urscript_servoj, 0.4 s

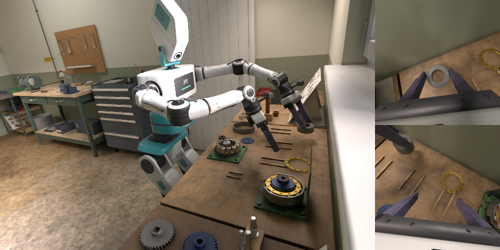R joints 85 29 -85 88 -109 71 37, 607 -82 890, 40 18 -90, 40 -92 -1, 125. L joints 97 23 -109 60 -92 50 28, 731 154 893, 53 -13 -84, -25 -97 -1, 75. Torso joints 308. Base. Camera 755 -1019 1363, -49 79 -36, 87 48 -12
servoj([1.4865, 0.5076, -1.4797, 1.5342, -1.9075, 1.2421, 0.6519]) # right
rq_move(7) # right
servoj([1.6900, 0.3937, -1.8953, 1.0509, -1.6004, 0.8651, 0.4865]) # left
rq_move(106) # left
set_torso([0.308])
set_base([0.000, 0.000, 0.0000])

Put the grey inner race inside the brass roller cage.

servoj([1.4348, 0.3435, -1.4127, 0.9590, -1.7281, 1.0721, -0.0164]) # right
servoj([1.8421, 0.4355, -1.9715, 1.5420, -1.7951, 0.9253, 0.9820]) # left
rq_move(126) # left
set_torso([0.309])
set_base([0.000, 0.000, 0.0002])
